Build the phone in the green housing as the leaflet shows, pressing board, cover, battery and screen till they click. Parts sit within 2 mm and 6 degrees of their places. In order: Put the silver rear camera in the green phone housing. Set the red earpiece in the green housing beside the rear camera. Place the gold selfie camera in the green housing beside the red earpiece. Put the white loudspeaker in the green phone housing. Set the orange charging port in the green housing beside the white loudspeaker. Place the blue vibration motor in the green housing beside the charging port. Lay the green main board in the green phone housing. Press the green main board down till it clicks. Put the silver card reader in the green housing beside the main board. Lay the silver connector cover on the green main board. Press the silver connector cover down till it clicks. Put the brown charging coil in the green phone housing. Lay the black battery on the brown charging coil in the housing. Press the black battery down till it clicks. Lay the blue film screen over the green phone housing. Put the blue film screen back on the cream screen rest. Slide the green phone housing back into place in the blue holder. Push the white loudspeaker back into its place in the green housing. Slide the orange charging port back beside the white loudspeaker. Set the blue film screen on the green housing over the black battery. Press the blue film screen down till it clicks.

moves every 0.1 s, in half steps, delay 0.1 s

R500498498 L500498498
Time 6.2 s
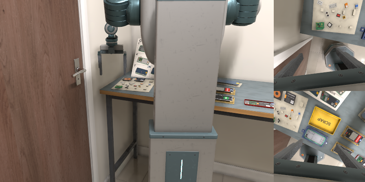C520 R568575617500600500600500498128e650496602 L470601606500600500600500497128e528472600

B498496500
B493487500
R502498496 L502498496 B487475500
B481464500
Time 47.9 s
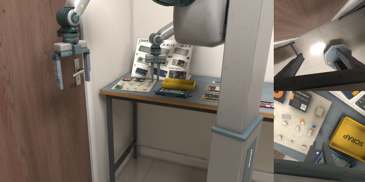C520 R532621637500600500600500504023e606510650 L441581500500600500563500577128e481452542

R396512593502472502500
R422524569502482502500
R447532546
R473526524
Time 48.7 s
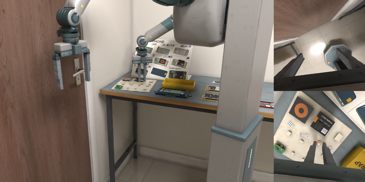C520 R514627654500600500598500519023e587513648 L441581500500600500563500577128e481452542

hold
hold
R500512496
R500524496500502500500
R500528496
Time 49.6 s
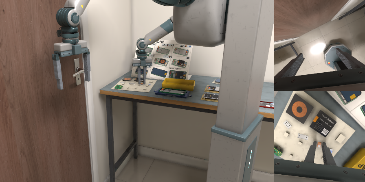C520 R514631654500600500598500518023e585516647 L441581500500600500563500577128e481452542

R502498498502500500488
hold
hold
R500496498500500500500
hold
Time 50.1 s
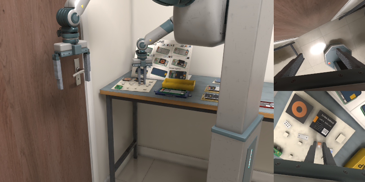C520 R514632654500600500598500518023e585516647 L441581500500600500563500577128e481452542

hold
R500498496
hold
R502498496500500500497
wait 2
R506476494
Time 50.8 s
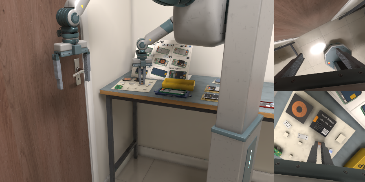C520 R514632654500600500598500518013e585516647 L441581500500600500563500577128e481452542

R515456485500496500500
R536440468500488500500
R563442446500478500500
R591454422500462500500e581458519
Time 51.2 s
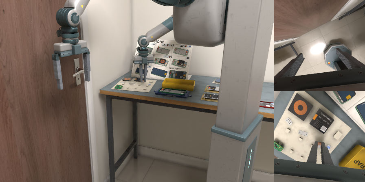C520 R517626651500600500598500522013e588513648 L441581500500600500563500577128e481452542

R612468405500448500500
R623482394500436498500
R629492389500430498500
R631496387500426498500
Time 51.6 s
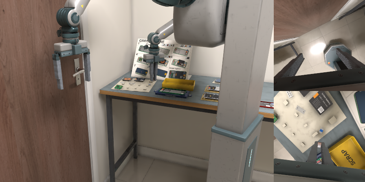C520 R534621637499600501588500548013e603507651 L441581500500600500563500577128e481452542

R631498387498426498500
R629498387498426498500e578494493
R627500390498430498500e572496491
R620508396498440500500e561504488
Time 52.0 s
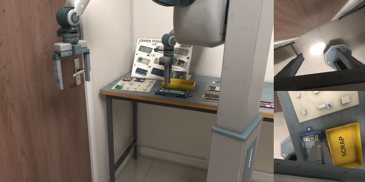C520 R555621620500600501561500579013e618506650 L441581500500600500563500577128e481452542

R606516407498454500500e561520484
R582528429500470500500e549534483
R557536450e529538484
R530530472500492498500e511528491
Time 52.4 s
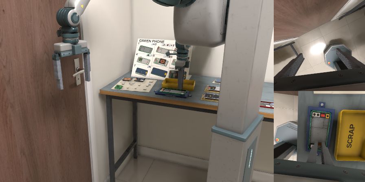C520 R571623607500600500540500592013e628509648 L441581500500600500563500577128e481452542

Re502516496
hold
R502500496500500500500
R502498496
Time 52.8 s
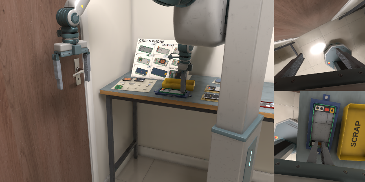C520 R574627604500600500537500593013e630512647 L441581500500600500563500577128e481452542

hold
hold
R500500498
R500502498
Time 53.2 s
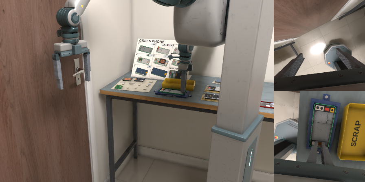C520 R575627604500600500537500593013e630512647 L441581500500600500563500577128e481452542

hold
R500502496
R500500496
hold
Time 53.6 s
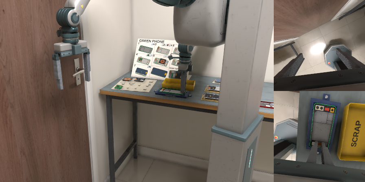C520 R574628604500600500537500593013e630513647 L441581500500600500563500577128e481452542

hold
R500496498
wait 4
R500498498500500500508
hold
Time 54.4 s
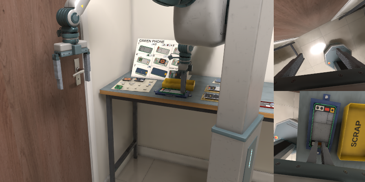C520 R574627604500600500537500593013e630513647 L441581500500600500563500577128e481452542

hold
hold
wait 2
R494478502500502500500
R485462513500506500500
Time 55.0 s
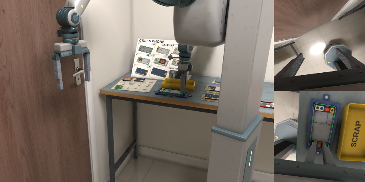C520 R574628604500600500537500593021e630513647 L441581500500600500563500577128e481452542

R460456537500518500500
R436464564500532500500
R410478588500556500500e455480515
R392486603500574500500
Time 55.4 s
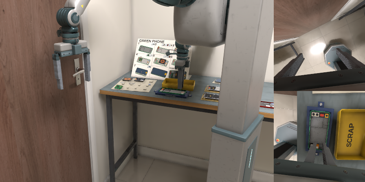C520 R569622609500600500544500590021e630509648 L441581500500600500563500577128e481452542

R383492614502588500500
R381494616502596500500
R381496616502598500500
R383498614500594502500e414512506
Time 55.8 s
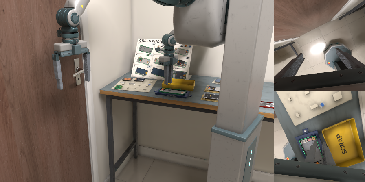C520 R552621627501600500579500562021e620508650 L441581500500600500563500577128e481452542

R391504607502580502500
R400510599502562502500
R425524575502540502500
R449532549502522502500
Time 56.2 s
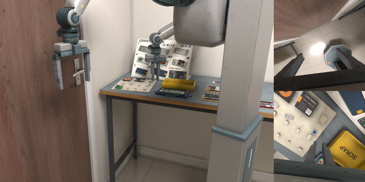C520 R534622644501600500598499519021e606511650 L441581500500600500563500577128e481452542

R474528526
R489516511
hold
hold
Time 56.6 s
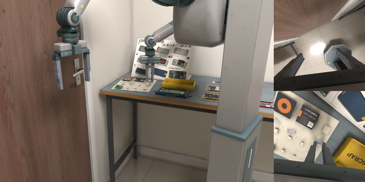C520 R527626651500600500600500509021e600514649 L441581500500600500563500577128e481452542

hold
hold
R500512496
R500524496
R500528496
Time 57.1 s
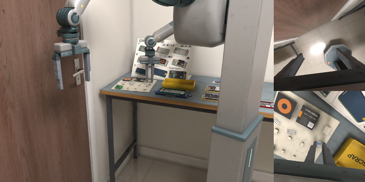C520 R527627651500600500600500510021e599514649 L441581500500600500563500577128e481452542

R500520498500502500500
R500510498
hold
hold
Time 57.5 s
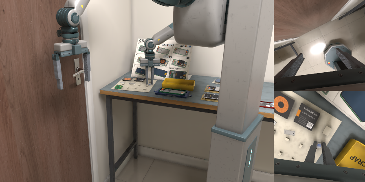C520 R527631651500600500600500509021e598517648 L441581500500600500563500577128e481452542

hold
R500498498500500500489
hold
hold
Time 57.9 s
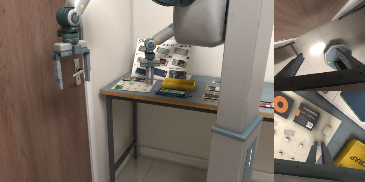C520 R527631651500600500600500509013e598517648 L441581500500600500563500577128e481452542

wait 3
R505476492
R515456485
R536442466500506500500
R563442446500512500500
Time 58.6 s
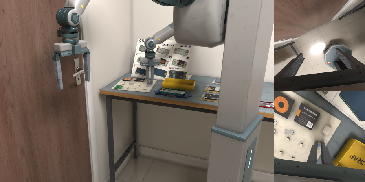C520 R527629651500600500600500509013e599516649 L441581500500600500563500577128e481452542

R589454422500522500500e582472505
R610470405500532500500e594478500
R621484394500538498500
R627492388498542498500
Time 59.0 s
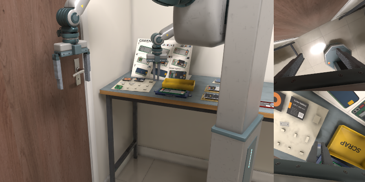C520 R539621641499600501600501499013e612511650 L441581500500600500563500577128e481452542

R627496388498544498500
R625498390498542500500
R618506396498536500500
R606514407500528500500e567506480
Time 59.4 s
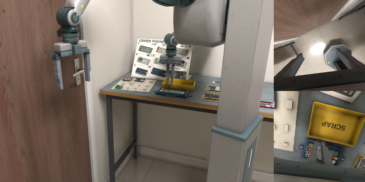C520 R557621626500600501598500478013e629511648 L441581500500600500563500577128e481452542

R579526427500518500500
R555534448
R530528470
hold
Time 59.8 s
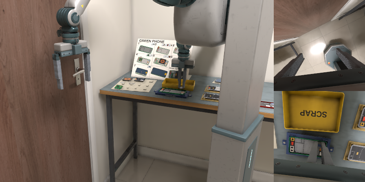C520 R574624611500600501593501464013e638512645 L441581500500600500563500577128e481452542

hold
hold
hold
hold
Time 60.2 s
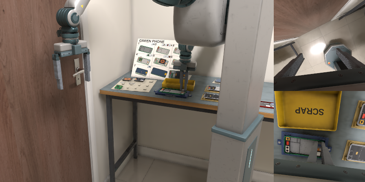C520 R576627610500600500593500463013e638513644 L441581500500600500563500577128e481452542

R500500498500502500500
R500502498
R500502498
hold
hold
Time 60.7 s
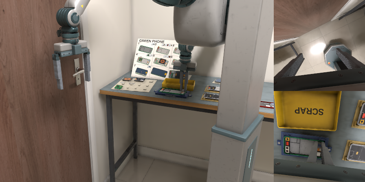C520 R576627610500600500593500462013e638514644 L441581500500600500563500577128e481452542

hold
R500498498500500500510
R500498498500500500508
hold
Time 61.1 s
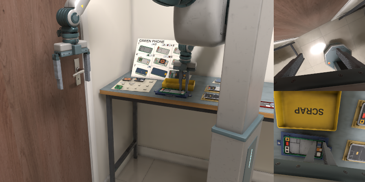C520 R576627610500600500593500462023e638514644 L441581500500600500563500577128e481452542

hold
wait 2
R492480499500498500509
R476464504500498500531
R439458512500496500500
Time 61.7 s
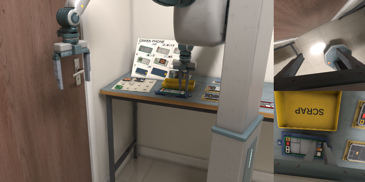C520 R576627610500600500593500462026e638514644 L441581500500600500563500577128e481452542

R399464523500494500500
R364476533500492500500e385510525
R342486538500490500500
R330492541502488500500
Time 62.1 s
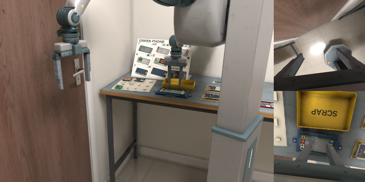C520 R560621614500600500594500466052e629513647 L441581500500600500563500577128e481452542

R326496541502486500503
R326496539502486500500
R324494541500486500500e345508494
R324496541500486502500e347506486
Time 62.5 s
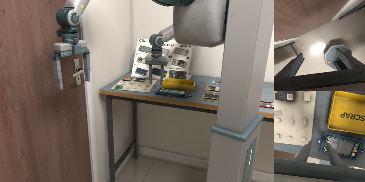C520 R532621621501600500596499473055e606516649 L441581500500600500563500577128e481452542

R322494542500488502500
R324496541502488502500
R326496541502488502500
R336500539502488502500
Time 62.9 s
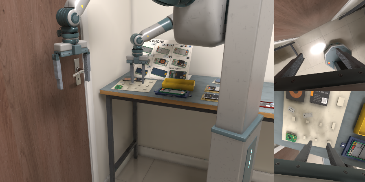C520 R503621628501600499598499480055e581517646 L441581500500600500563500577128e481452542

R350502536502490502500
R384514528502492502500
R419524519
R456524509
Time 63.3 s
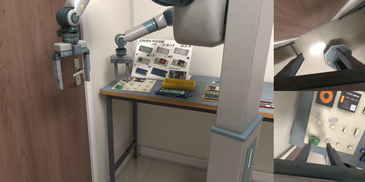C520 R482622633501600499599499485055e560520637 L441581500500600500563500577128e481452542

hold
hold
R500500500
hold
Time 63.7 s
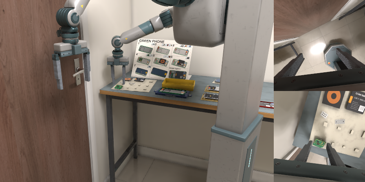C520 R476625634500600500599500486055e554522633 L441581500500600500563500577128e481452542

hold
R501494492522520497500e485510489
R501490486542538495500e471508480
R499494482552546497500e456512469
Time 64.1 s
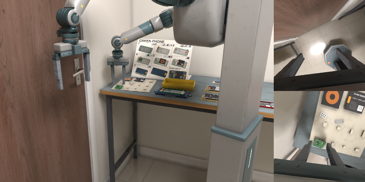C520 R476625634501600505598500481055e554522633 L441581500500600500563500577128e481452542

R497502488550542499500
R498504494536528500500
R500504498520516501500
hold
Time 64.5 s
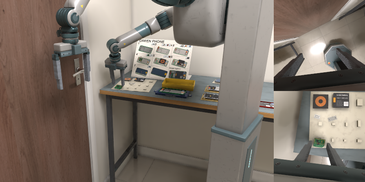C520 R476625632506596529592506461055e548524629 L441581499500600500563500577128e481452542

hold
hold
hold
R502500496502500498500
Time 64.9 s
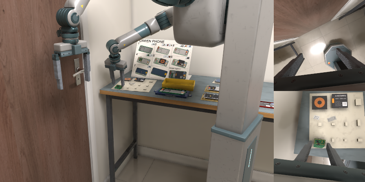C520 R476625633506595531591507460055e547524628 L441581500500600500563500577128e481452542

R502504496502500496500
R502514498
R502522504502500498500
R502522504
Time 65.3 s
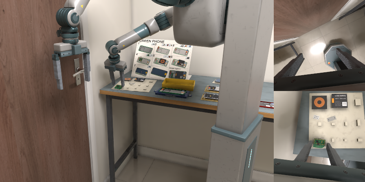C520 R476627633508595531591506460055e546525627 L441581500500600500563500577128e481452542

R502518504
hold
hold
hold
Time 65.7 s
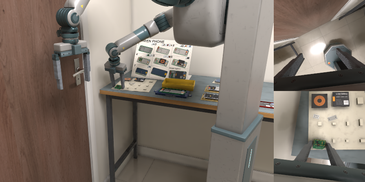C520 R476630633508595532591506460055e546527625 L441581500500600500563500577128e481452542

R502498500500500500487
hold
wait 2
R502498498
hold
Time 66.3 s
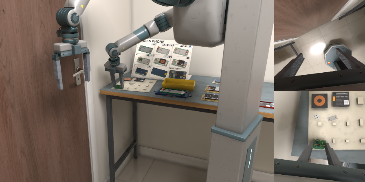C520 R476630633508595532591506460045e546527625 L441581500500600500563500577128e481452542

hold
R509478491
R521458487500506502500
R555444478497522508500
R592446472495540514500
R624462466491562521500
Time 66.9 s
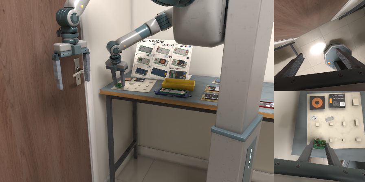C520 R479625632508595531590507457045e549524629 L440581500500600500563500577128e481452542

R642478461488580527500
R647490456484594527500
R647496452484600525500
R647498450481602523500
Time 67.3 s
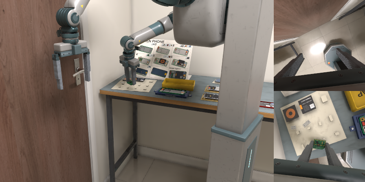C520 R499621627505597523565514426045e570524640 L441581500500600500563500577128e481452542

R645498450481602519500
R645498450481602517500
R645500450481600513500
R643506453483592509500e646500501
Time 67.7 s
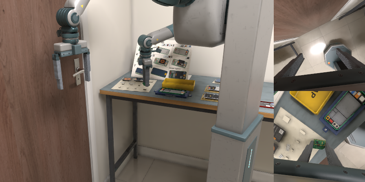C520 R523621619502599511514510401045e596528644 L441581500500600500563500577128e481452542

R637514455484578507500
R610526463490554503500
R578534473494532500500
R543530483
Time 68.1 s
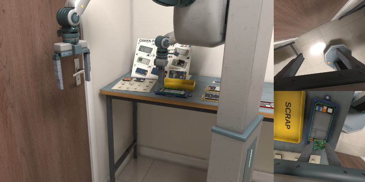C520 R542622613500600502472502404045e618528644 L441581500500600500563500577128e481452542

hold
hold
hold
hold
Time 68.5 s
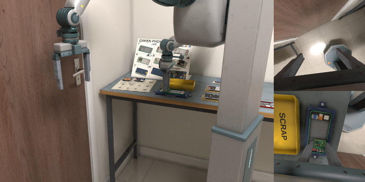C520 R550627611500600500463500407045e622529643 L441581500500600500563500577128e481452542

hold
R502500498
R502502498
hold
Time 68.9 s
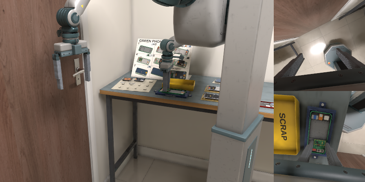C520 R550627611500600500463500407045e623529643 L441581500500600500563500577128e481452542

hold
hold
hold
R500498496500500500508
hold
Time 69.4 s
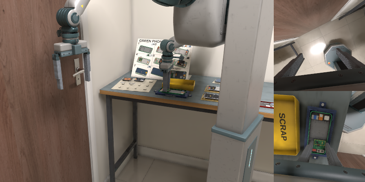C520 R550627611500600500463500407045e623529643 L441581500500600500563500577128e481452542

hold
R500498498
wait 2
R500498498500500502460
R500498498500500502460
R502498498500500500460
